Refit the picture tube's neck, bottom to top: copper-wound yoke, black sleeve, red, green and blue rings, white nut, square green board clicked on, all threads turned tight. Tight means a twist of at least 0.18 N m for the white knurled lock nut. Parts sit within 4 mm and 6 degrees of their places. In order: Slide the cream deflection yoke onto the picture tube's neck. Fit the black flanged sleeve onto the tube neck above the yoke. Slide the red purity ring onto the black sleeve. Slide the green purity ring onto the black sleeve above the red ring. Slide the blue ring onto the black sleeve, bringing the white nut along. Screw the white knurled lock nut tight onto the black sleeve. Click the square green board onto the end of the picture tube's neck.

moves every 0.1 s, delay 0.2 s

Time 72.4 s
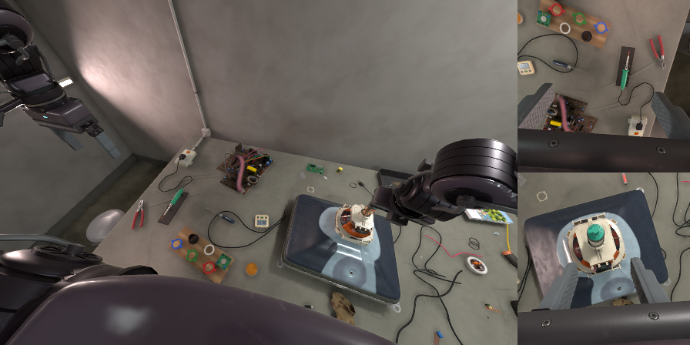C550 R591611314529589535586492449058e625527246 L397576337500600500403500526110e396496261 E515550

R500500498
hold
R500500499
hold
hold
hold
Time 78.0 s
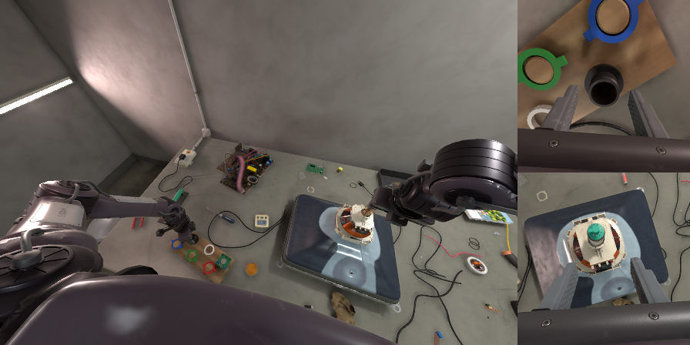C550 R591611314529589535586492449058e625527246 L417716331500600500465500594056e397581300 E515550

L500506500
hold
L500500498
L500499498500500500474
hold
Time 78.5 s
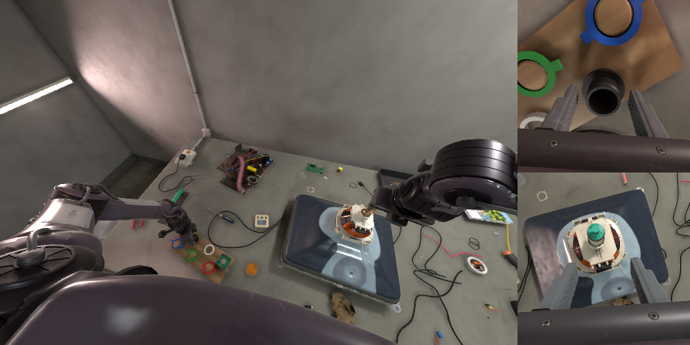C550 R591611314529589535586492449058e625527246 L417720331500600500465500594056e399584300 E515550

hold
hold
hold
hold
hold
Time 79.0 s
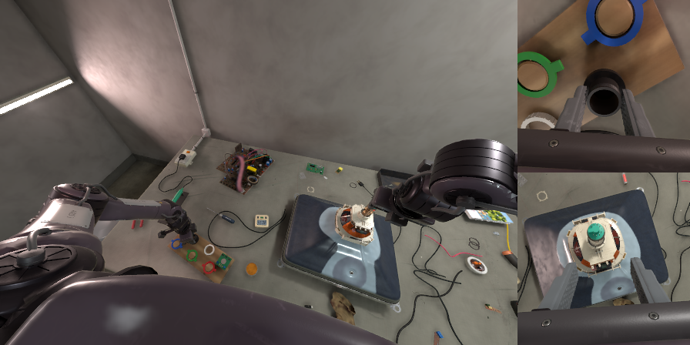C550 R591611314529589535586492449058e625527246 L417720331500600500465500594035e399584300 E515550

L500495499500500500494
L500489499
L500483500
L501479499
L500481499
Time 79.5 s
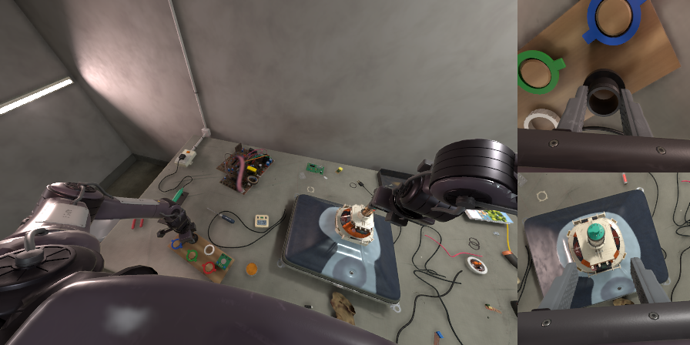C550 R591611314529589535586492449058e625527246 L417717331500600499465501594034e398582300 E515550

L500487499
L500493500
hold
hold
L503493500501501500500
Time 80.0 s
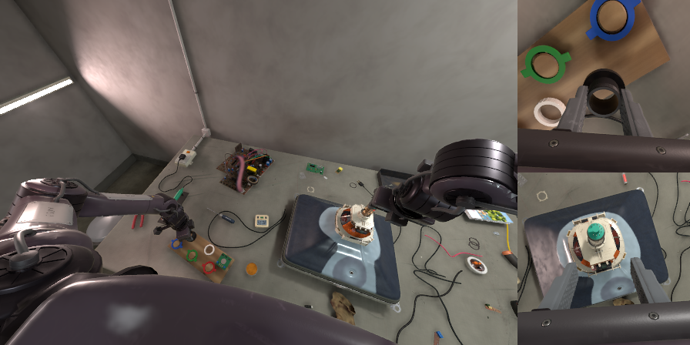C550 R591611314529589535586492449058e625527246 L417710331500600500465501594034e393577299 E515550

L506485500501504500500
L510473500500507500500
L514463501500510500500e492480500
L518455502500512500500
L521451503500513501500
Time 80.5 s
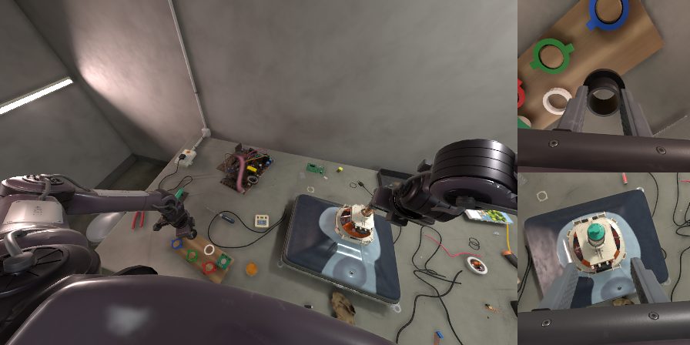C550 R591611314529589535586492449058e625527246 L420704331500600500471500596034e391573297 E515550

L524451503499514501500
L527452503499514500500
L529454504500514500500
L531456504500514500500
L534457505500513500500
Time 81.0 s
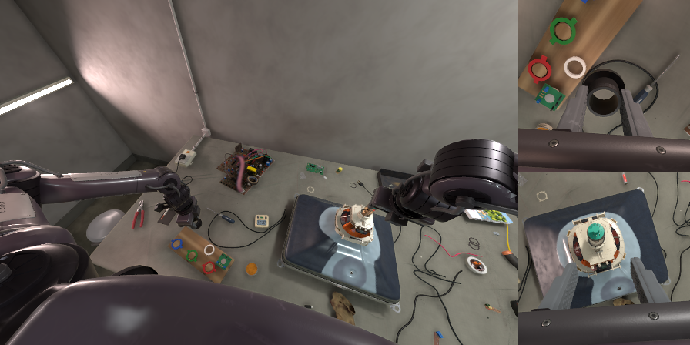C550 R591611314529589535586492449058e625527246 L433675334500600500499500600034e386562296 E515550

L536458505500513500500e513492519
L537459505499514500500
L538461505499514500500
L540463505500514500500e525489527
L541464506500514500500e529480529
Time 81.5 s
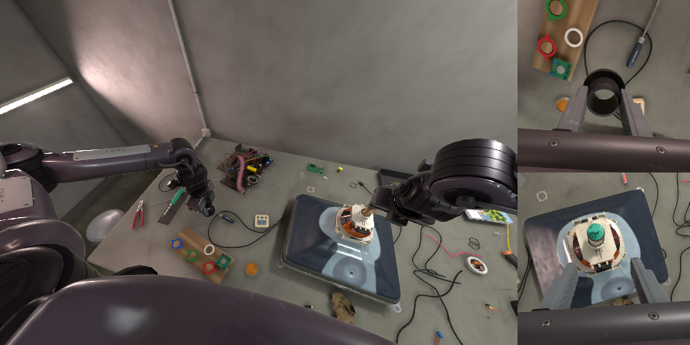C550 R591611314529589535586492449058e625527246 L452652337500600500525500597034e391557303 E515550

Re500500501 L542466506500513500500e534472529
L543468506500513500500e539466527
L543468507500514500500e543463523
L544469507500514500500e545461518
L546471506500513500500e548460513
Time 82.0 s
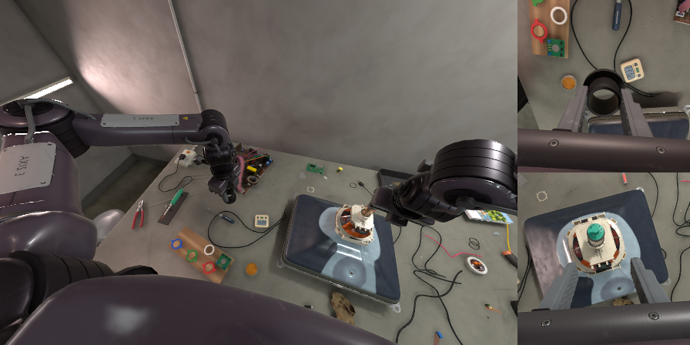C550 R591611313529589535586492449058e625527246 L476633341500600500550500587034e407545317 E515550

L546473507500513500500e548466509
L546475507500514500500e547476506
L547476507500514499500e549478502
L548478508500514499500e551481499
L548480508501513500500e551488497
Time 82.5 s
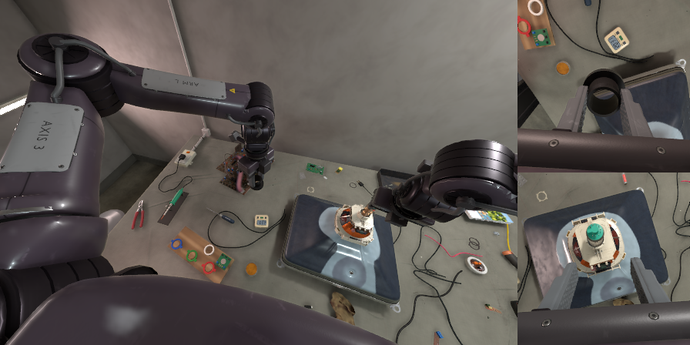C550 R590611313529589535586492449058e624527246 L502618346499600500571501570034e432526324 E515550

L545483506501512500500
L540486506500511499500
L528490504500508499500
L515494502501505499500
L505497501
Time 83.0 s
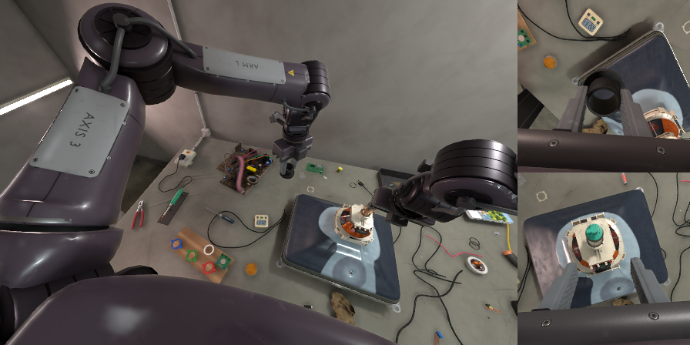C550 R590611313529589535586493449058e624527246 L526608350499600500586501552034e458519322 E515550

hold
L498499499
R499499499
hold
hold
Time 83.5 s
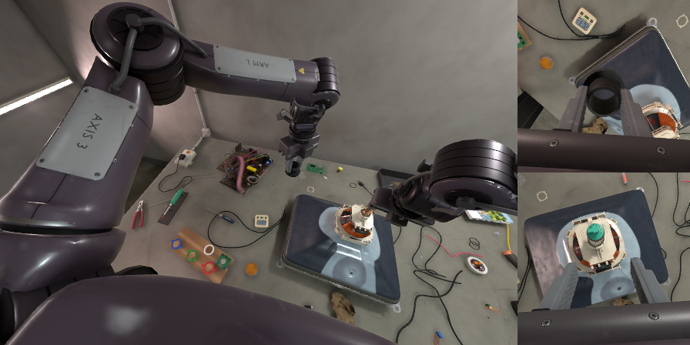C550 R590611313529589535586492449058e624527246 L530607350500600501587499549034e462519321 E515550

hold
L497500499
hold
hold
hold
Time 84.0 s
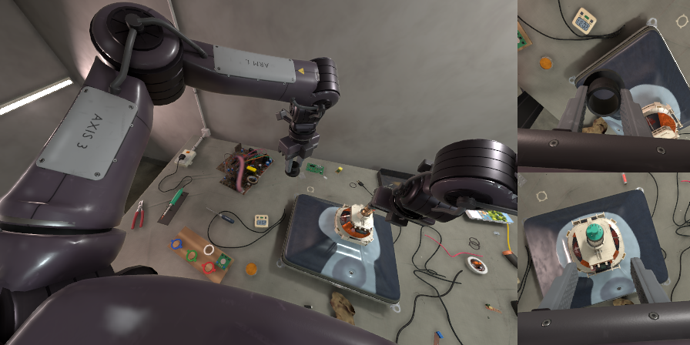C550 R590611313529589535586493449058e624527246 L529607351500600501587500549034e462519321 E515550

hold
B499497498
B497488493
L499499498500500501500 B495476487
L503498496500500501500 B492464482
B489456478
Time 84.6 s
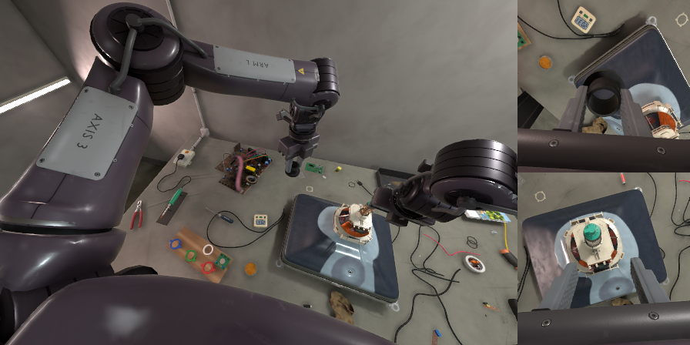C551 R591611313529589535586492449058e626527245 L530607350501600501587499549034e464519320 E515550

B488453475
B489453475
B490457477
B491464481
B494475486
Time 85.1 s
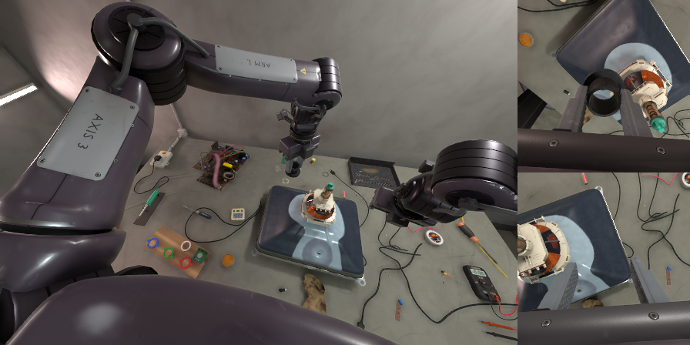C550 R590611313528589535585493449058e626527243 L529607350499600501587500549034e465518320 E515550

B497487493
hold
hold
hold
hold
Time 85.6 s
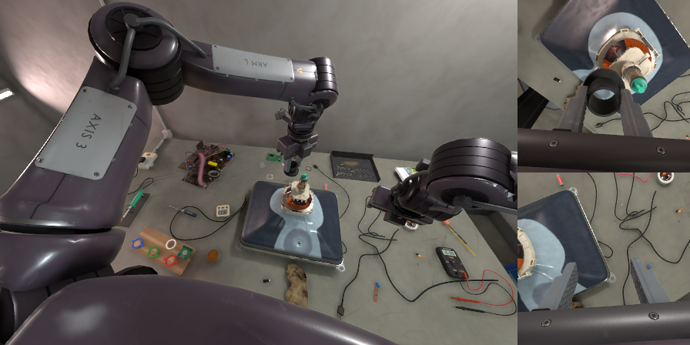C550 R589611314528589535586493449058e622526248 L528607351499600501587500549034e460519322 E515550

L503499496
hold
hold
hold
hold
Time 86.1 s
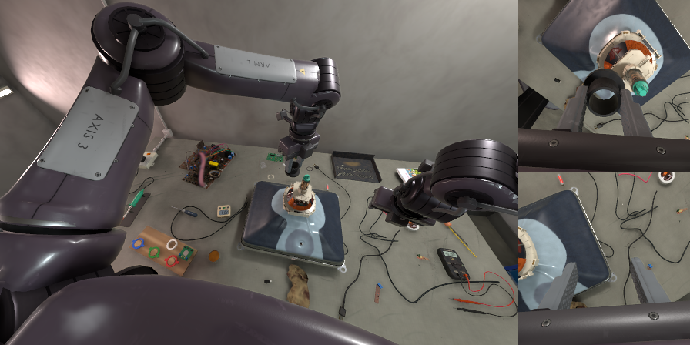C550 R590611313529589535586493449058e624527245 L529607350499600500587500549034e462519321 E515550

hold
L500500495
L501501490
L501505487
L501508487499501499500
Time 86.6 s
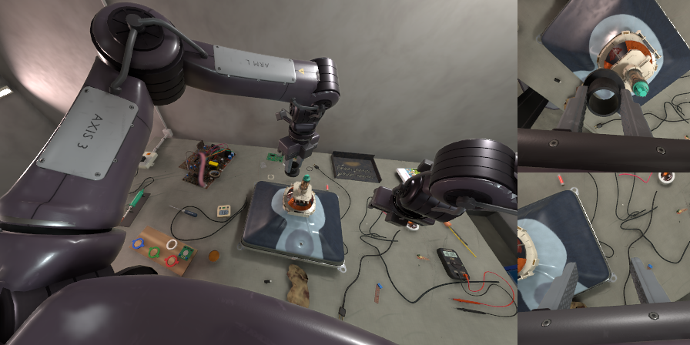C551 R590611313529589535586492449058e624527245 L529607350500600500587500549034e463519320 E515550

L499509492
L498508497
L498504499
hold
hold
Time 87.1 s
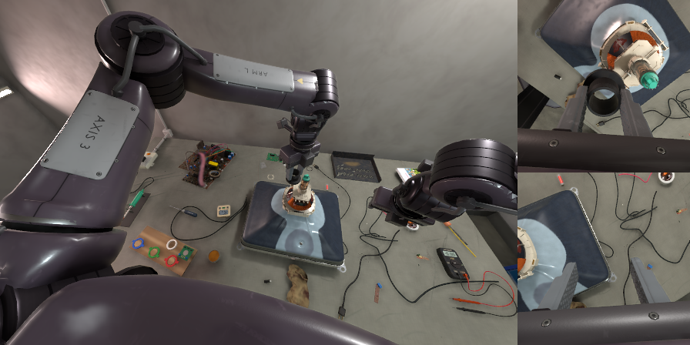C550 R590611313529589535586493449058e624527246 L530611346500600500587500549034e461521322 E515550

hold
hold
hold
L497499499
hold
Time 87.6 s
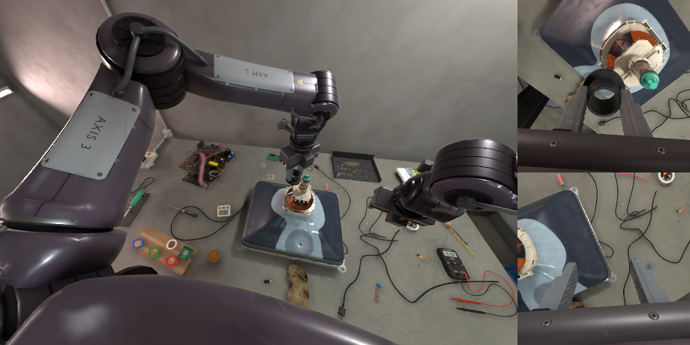C550 R590611313529589535586493449058e624527246 L530612345500600500587500549034e461521322 E515550

hold
hold
L503500501
L508500504
L514500508
L519501511
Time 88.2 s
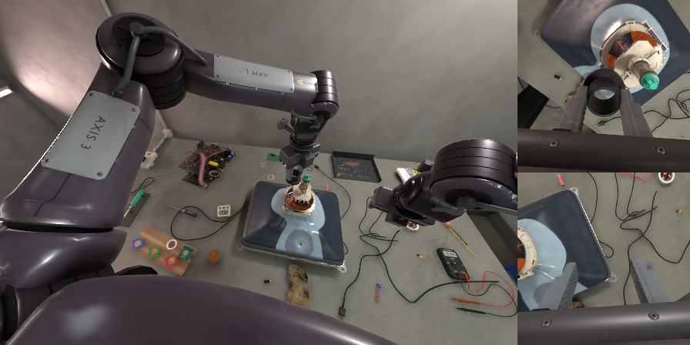C550 R590611313529589535586493449058e624527246 L531612346500600500587500549034e462521322 E515550

L522501511
L521502511
L516507509
L511513506501500499500
L505517503
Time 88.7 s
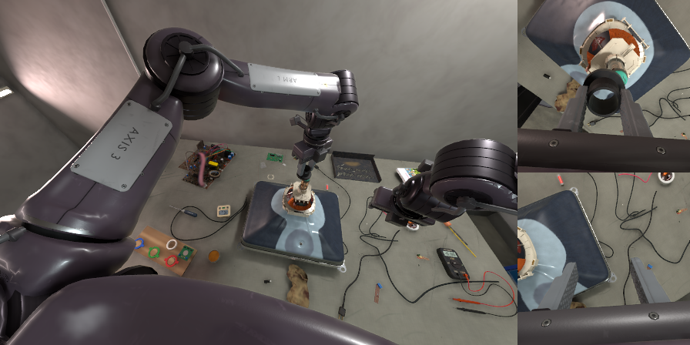C550 R590611313529589535586493449058e624527246 L540613351500600499587500549034e476525318 E515550

L500519500
L498518499
L498516499
L498514499
L498514499
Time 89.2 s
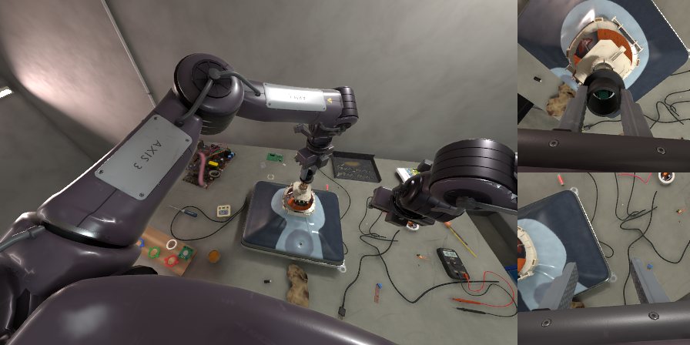C550 R590611313529589535586493449058e624527246 L545622354501600500587499549034e480531318 E515550

L498514499
L498514499
L498513499
L498512499
L498509499
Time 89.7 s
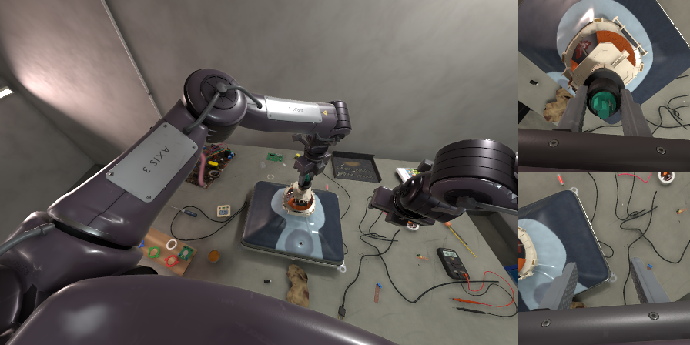C550 R590611313529589535586493449058e624527246 L545631354501600500587499549034e481536319 E515550

L498506499
L498503499
hold
hold
L499500499500500500518
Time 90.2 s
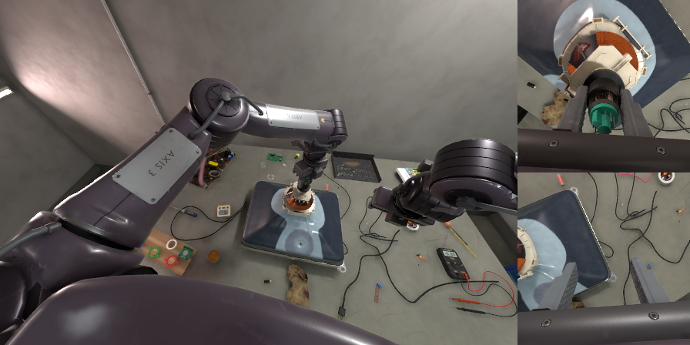C550 R590611313529589535586493449058e624527246 L545635354501600500587499549034e482539320 E515550

hold
hold
hold
hold
hold
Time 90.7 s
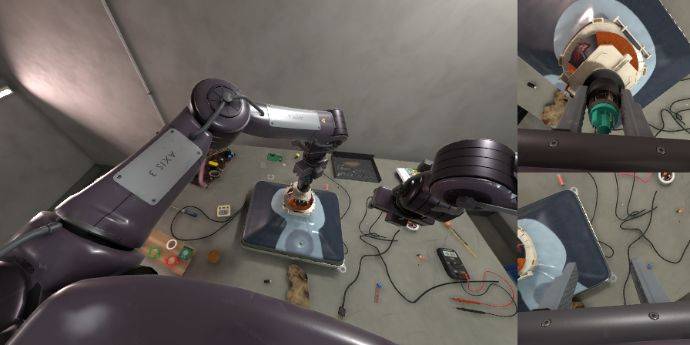C550 R590611314529589535586493449058e624527246 L545635354500600500587500549035e482539320 E515550

L498498498
L498492498
L498484499
L498472499
L496463498500500500536e500477495
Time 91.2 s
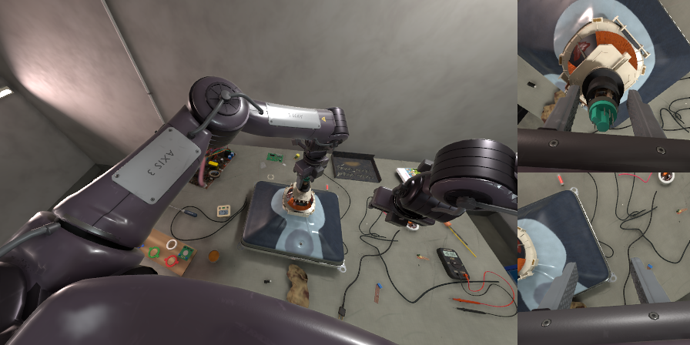C550 R590611313529589535586493449058e624527246 L545634354501600500587499549052e482538319 E515550

L490460497e492474497
L481465495500502500500
L465484492500504500500
L451503490499505500500
L446511489499505500500
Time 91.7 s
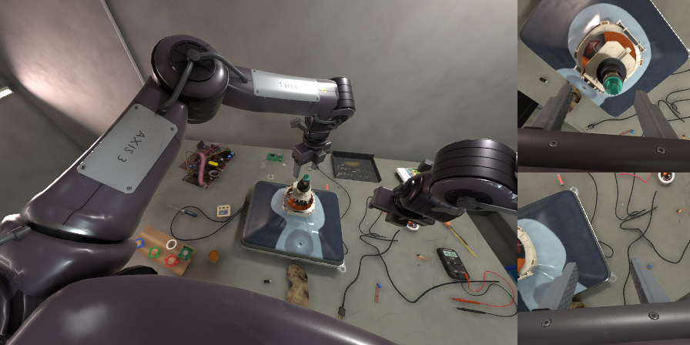C550 R590611313529589535586493449058e623527246 L539615353501600501588499547077e475526319 E515550

L446513488500506500500
L448514487500506500500e456498503
L449514487500505501500
L449515486500506501500
L449517486500506500500
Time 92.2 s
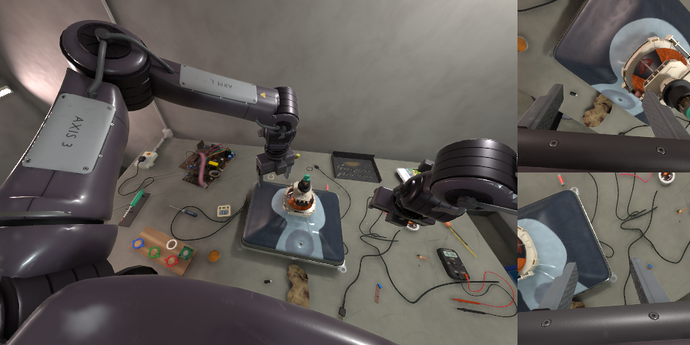C551 R590611313529589535586493449058e624527245 L511622347501600500593499537088e448523324 E515550

L449518487500506500500
L450519486500506500500
L451520485500505500500e456519490
L451520485500505500500e455528487
L452522485500506500500e454530482
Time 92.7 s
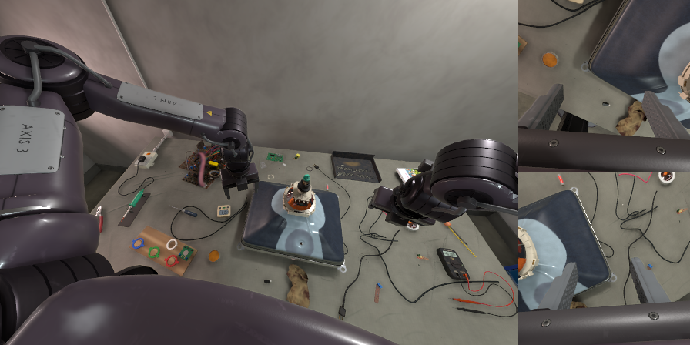C550 R590611313529589535586493449058e624527245 L483632339501600501597499526088e423526321 E515550

L453523485500506501500e459529479
L453524484500505501500e461529474
L454525483500506500500e461528468
L455526483500506500500e466523466
Re500501502 L457527483500505500500e472520466
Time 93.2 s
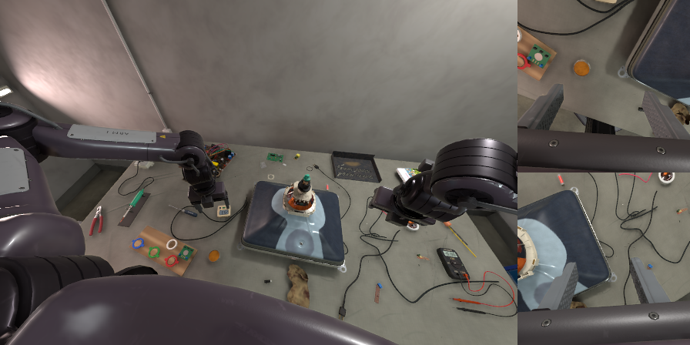C550 R590611313529589535586493449058e625527245 L457645331501600500599499515088e397541309 E515550

L458529482500506500500e476516465
L458530483500506501500e481511468
L460531483500506501500
L461532482501506500500
L463534482501505500500
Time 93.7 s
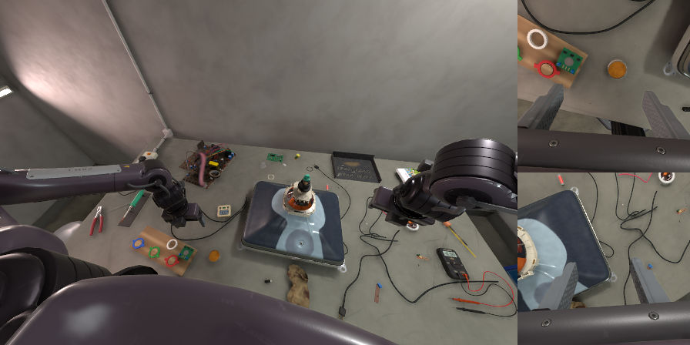C550 R591611314529589535586492449058e625527246 L433662322500600500600500504088e381552289 E515550

L464536482500505500500
L467538482500506500500
L469539482501506500500
L472541483501506500500e504511506
L475542484500506500500e507517512
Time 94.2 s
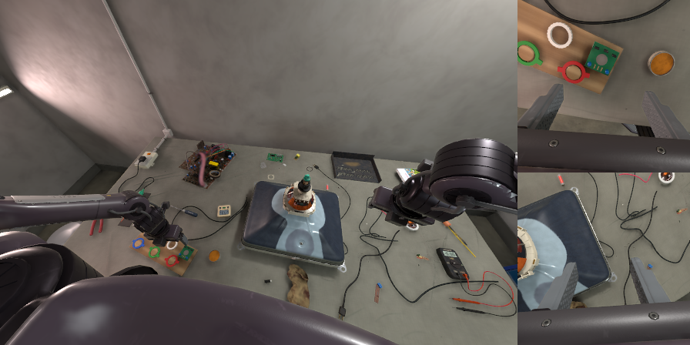C550 R591611314529589535586492449058e625527246 L414681314500600500600500494088e377554280 E515550

L478541484500505500500e508518513
L481537486501504500500e509520512
L487526490501503500500
L493515494500502500500
L497507496
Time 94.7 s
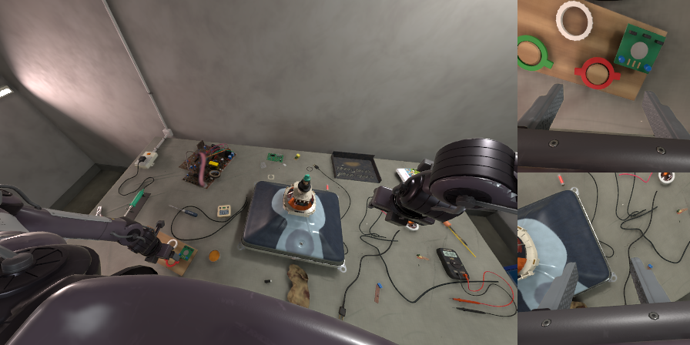C550 R591611314529589535586492449058e625527246 L400705305500600500599500483088e381563286 E515550

hold
hold
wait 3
L502499500
hold
L502499499
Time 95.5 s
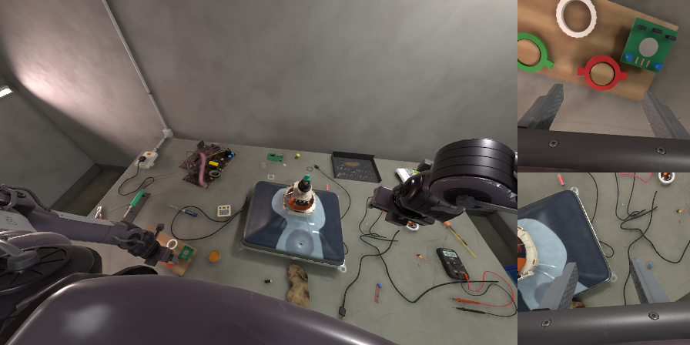C550 R591611314529589535586492449058e625527246 L398708304500600500598500482088e382566287 E515550

hold
hold
L499504500
L499509501
L499516502
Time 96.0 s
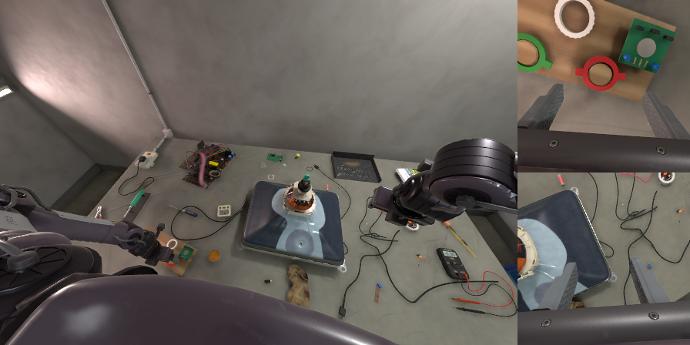C550 R591611314529589535586492449058e625527246 L399708304500600500598500482088e382566288 E515550

L498522503
L499521502
L500516500
L500512499
L500509500
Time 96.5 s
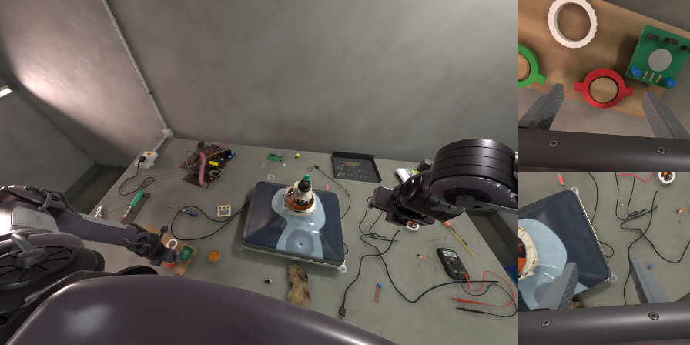C550 R591611314529589535586492449058e625527246 L398719305500600500598500482088e387574291 E515550

L500504499
hold
hold
L501500499500500500479
hold
L500499499
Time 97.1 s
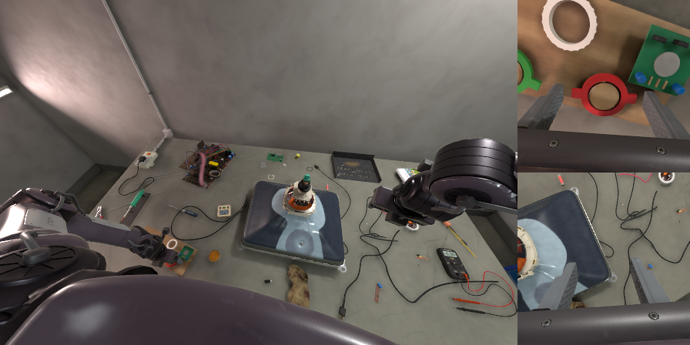C550 R591611314529589535586492449058e625527246 L398722305500600500598500482088e390578293 E515550

hold
hold
hold
hold
hold
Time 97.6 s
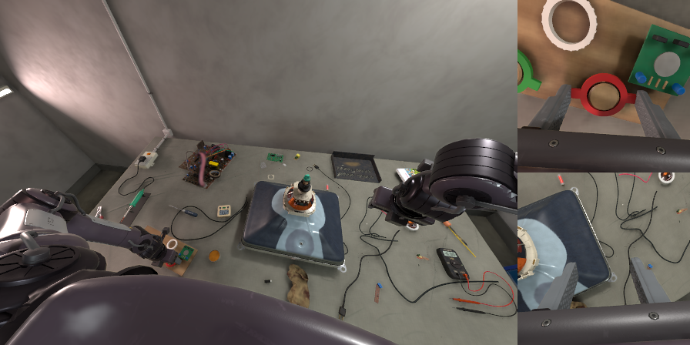C550 R591611314529589535586492449058e625527246 L398722305500600500598500482072e390578293 E515550

L501497499501500500494
L501493499
L500486499
L500479499
L500479499
L500485500
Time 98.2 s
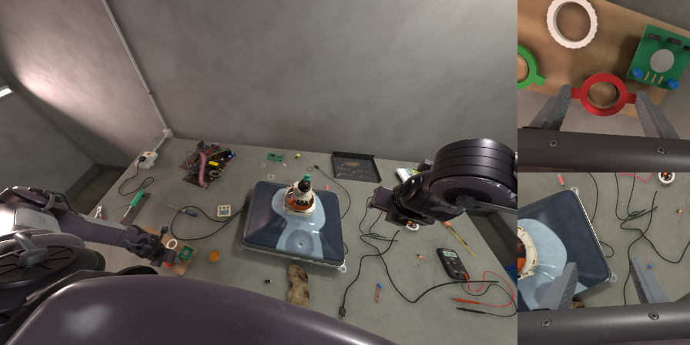C550 R591611314529589535586492449058e625527246 L398718305500600501598500482071e388575292 E515550

L500491499
hold
hold
L501499499
hold
L502496500
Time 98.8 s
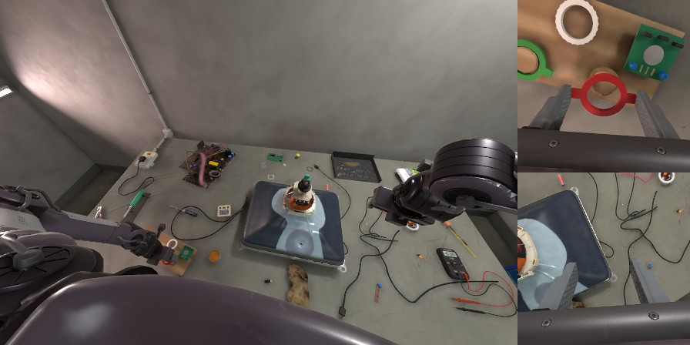C550 R591611314529589535586492449058e625527246 L398712305501600501598500482071e384569289 E515550

L504491502
L508481505
L514470508
L519461511
L523457513
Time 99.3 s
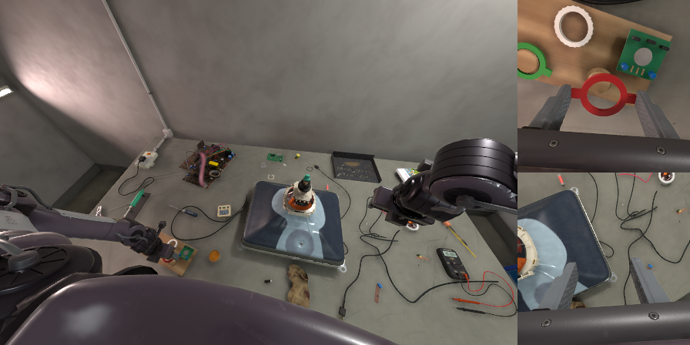C550 R591611314529589535586492449058e625527246 L400708307501600501598500482071e383566288 E515550

L526456514499501500500
L528457514
L531459515
L533461515
L535462515
